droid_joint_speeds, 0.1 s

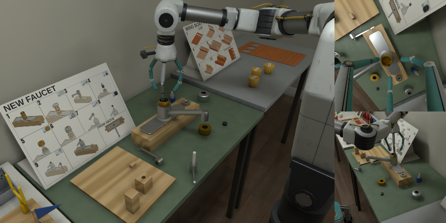R joints 67 40 -64 84 -113 96 -84, 589 -187 183, 6 -3 -100, 54 -84 6, 73, tips 0 -43 199, 37 21 200, -37 21 199. Torso joints 447. Base. Camera -18 521 718, 53 -64 -56, -77 -64 0

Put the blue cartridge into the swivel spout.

[-0.09, 0.41, -0.03, 0.52, -0.42, -0.46, -0.11, 0.59, 0.000, 0.000, 0.000, 0.000, 0.000, 0.000, 0.000, 0.000, 0.000, 0.000, 0.000, 0.000, 0.00]
